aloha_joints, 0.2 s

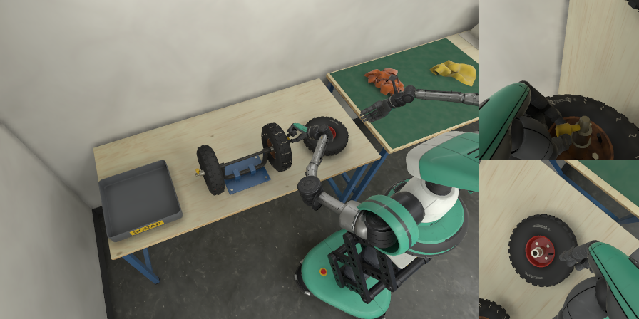R joints -30 106 21 115 102 -42 126, 488 -266 303, 37 81 -46, 22 -56 -80, 96, tips 15 -12 123, 21 106 124, 4 106 125, -13 107 122, -28 104 102. L joints 66 13 -78 72 9 -79 27, 628 73 197, 27 65 -71, -93 37 -1, 2, tips 15 -35 124, 16 -60 126, 6 -44 67, -10 -40 59, -21 -40 53. Torso joints 349. Base. Camera -35 782 1462, 47 -29 -84, -55 -83 -2
[1.157, 0.222, -1.367, 1.264, 0.152, -1.383, 0.472, 0.02, 0.015, -0.035, 0.124, 0.016, -0.060, 0.126, 0.006, -0.044, 0.067, -0.010, -0.040, 0.059, -0.021, -0.040, 0.053, -0.516, 1.853, 0.370, 1.999, 1.785, -0.738, 2.198, 1.00, 0.015, -0.012, 0.123, 0.021, 0.106, 0.124, 0.004, 0.106, 0.125, -0.013, 0.107, 0.122, -0.028, 0.104, 0.102, 0.349, 0.000, 0.000, 0.000]

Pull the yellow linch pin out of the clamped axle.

[1.162, 0.227, -1.361, 1.278, 0.158, -1.396, 0.464, 0.00, 0.020, -0.072, 0.103, 0.024, -0.018, 0.101, 0.006, -0.044, 0.065, -0.010, -0.041, 0.057, -0.021, -0.041, 0.052, -0.510, 1.848, 0.368, 2.003, 1.780, -0.742, 2.200, 1.00, 0.015, -0.012, 0.123, 0.021, 0.106, 0.124, 0.004, 0.106, 0.125, -0.013, 0.107, 0.122, -0.028, 0.104, 0.102, 0.349, 0.000, 0.000, -0.001]
